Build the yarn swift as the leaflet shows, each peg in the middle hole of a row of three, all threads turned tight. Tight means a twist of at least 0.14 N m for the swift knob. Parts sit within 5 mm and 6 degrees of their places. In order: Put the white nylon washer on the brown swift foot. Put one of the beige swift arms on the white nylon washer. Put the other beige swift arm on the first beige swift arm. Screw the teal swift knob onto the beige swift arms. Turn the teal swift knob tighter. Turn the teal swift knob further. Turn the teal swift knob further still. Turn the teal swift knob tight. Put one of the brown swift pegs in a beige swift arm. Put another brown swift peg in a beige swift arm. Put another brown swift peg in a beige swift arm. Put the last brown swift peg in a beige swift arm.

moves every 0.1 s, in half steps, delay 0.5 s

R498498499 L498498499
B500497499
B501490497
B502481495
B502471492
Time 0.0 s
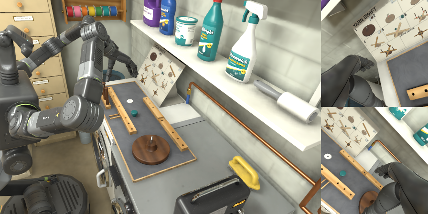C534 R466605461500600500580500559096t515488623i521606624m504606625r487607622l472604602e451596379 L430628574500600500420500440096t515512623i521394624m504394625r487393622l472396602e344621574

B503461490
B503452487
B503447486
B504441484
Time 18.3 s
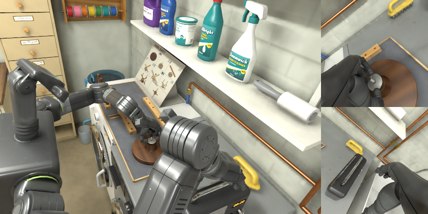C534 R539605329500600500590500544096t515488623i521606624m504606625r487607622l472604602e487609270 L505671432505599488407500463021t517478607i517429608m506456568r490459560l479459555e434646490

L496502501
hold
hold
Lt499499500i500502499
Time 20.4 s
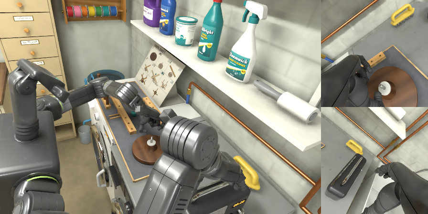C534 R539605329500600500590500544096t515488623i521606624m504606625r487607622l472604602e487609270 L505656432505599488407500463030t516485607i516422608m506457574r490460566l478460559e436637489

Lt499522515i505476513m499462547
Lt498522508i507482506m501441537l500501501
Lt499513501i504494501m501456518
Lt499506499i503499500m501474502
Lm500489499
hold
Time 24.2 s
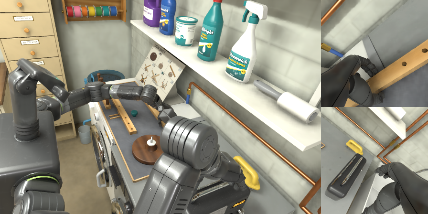C534 R539605329500600500590500544096t515488623i521606624m504606625r487607622l472604602e487610270 L523681480500600499410499456047t515484624i523422625m506422625r490460566l479461560e427647495

Lt500496500i500501500m500504500
Li500499500m500504500
Lt500502500m500504500
Lm500504500
Lt500493498i500504499m500502499r500500499
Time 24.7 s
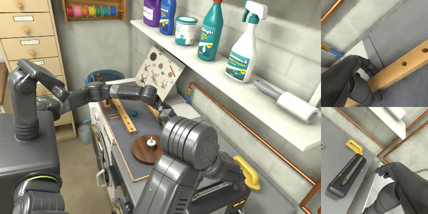C534 R539605329500600500590500544096t515488623i521606624m504606625r487607622l472604602e487610270 L523681480500600499410499456038t515479624i523426625m506426625r490460566l479461560e427647495

Lt501478495i499511498m500508497r500500497l500500498
Lt503467489i499517496m500514495
Lt503467488i499516496m500517494r500500497l501500497
Li498517496m499518493r500500497
Lt503468488r500500497l501499497
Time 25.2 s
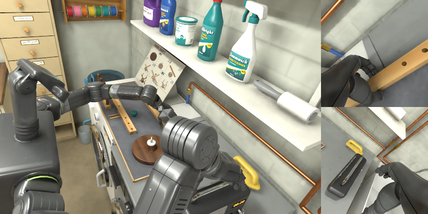C534 R539605329500600500590500544096t515488623i521606624m504606625r487607622l472604602e487610270 L523681480500600499410499456037t515479624i523426625m506430625r490460566l479461560e427647495

Lr500500497
Lr500500497l500500498
L497496503l500500498
L497486500504498502500r500499497l500500498
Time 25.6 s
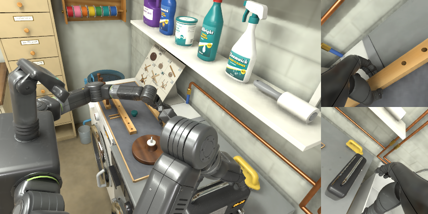C534 R539605329500600500590500544096t515488623i521606624m504606625r487607622l472604602e487610270 L522681480500600499410499456030t515475624i524430625m506430625r490460562l479461557e427647495

L496472495508498503500
L493458474510500505500l500499498
L487452452
L482446425505502503500i499516495r499499499e525468486
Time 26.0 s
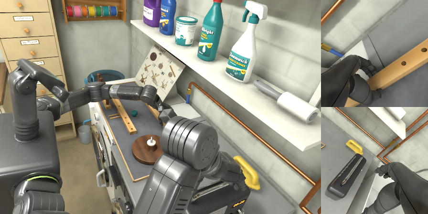C534 R539605329500600500590500544096t515488623i521606624m504606625r487607622l472604602e487610270 L523681480500600499410499456030t515475624i523430625m505430625r490460559l479460554e427647495

L478444408e531468481
L474446395e534470475
L470448393m500517494r500498499l500499500e537472473
L470448393e542470466
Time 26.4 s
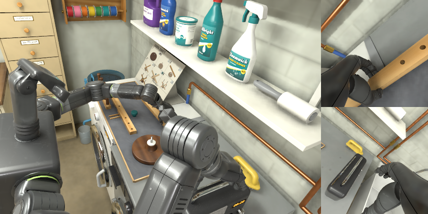C534 R539605329500600500590500544096t515488623i521606624m504606625r487607622l472604602e487610270 L522676478497600503411499455030t515475624i523430625m505430625r490459557l478459552e429644494

L472450392e545470460
L474448392e548462452
L473452393e543442452
L474464401e531430459
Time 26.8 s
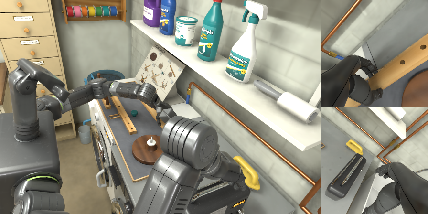C534 R539604329500600500590500544096t515488623i521606624m504606625r487607622l472604602e487609270 L518666459497600505410500456030t515475624i523430625m505430625r490458556l478459551e435638490

L476482415e522430462
L484506448e510454478
L491520478e502482493
L496520498
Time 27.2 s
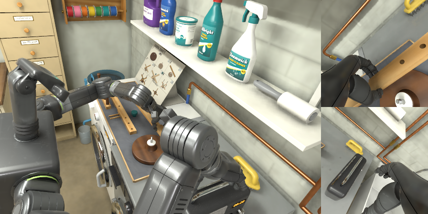C534 R539605329500600500590500544096t515488623i521606624m504606625r487607622l472604602e487609270 L513657438497600505410500456030t515475624i524430625m506430625r490457556l478458551e444631482

L497508503500502500500
hold
hold
hold
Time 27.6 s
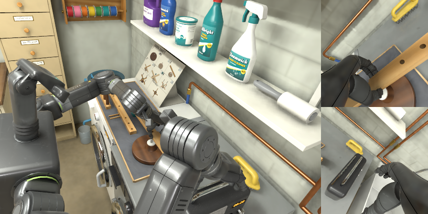C534 R539605329500600500590500544096t515488623i521606624m504606625r487607622l472604602e487609270 L509656424497600506410500456030t515475624i524430625m506430625r490457556l478458551e446621477

hold
hold
L498498501503500500500
L497500500504500502500
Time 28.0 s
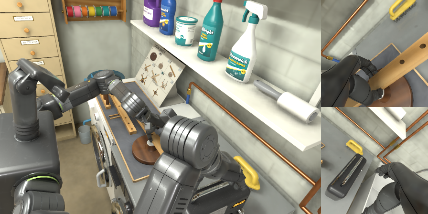C534 R539605329500600500590500544096t515488623i521606624m504606625r487607622l472604602e487609270 L509657424497600505410499456030t515475624i524430625m506430625r490457556l478458551e446622477

L499500498505500503500
L499500498505500503500
L497502500
L496506501
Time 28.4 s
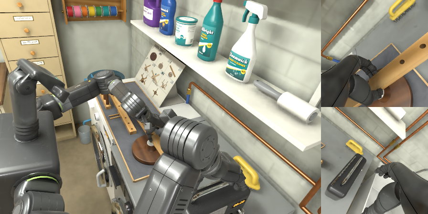C534 R539605329500600500590500544096t515488623i521606624m504606625r487607622l472604602e487609270 L509657424497600505410499456030t515475624i524430625m506430625r490457556l478458551e446622477

L496508501
L498508501
L498508501
L497508500
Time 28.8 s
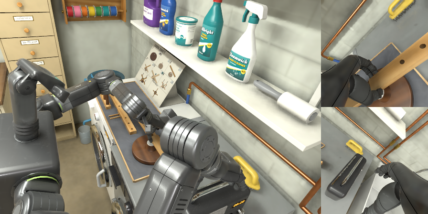C534 R539605329500600500590500544096t515488623i521606624m504606625r487607622l472604602e487609270 L509658424495600509410499456030t515475624i524430625m506430625r490457556l478458551e447621476

L497508500
L496508501
L497508503
L497508503
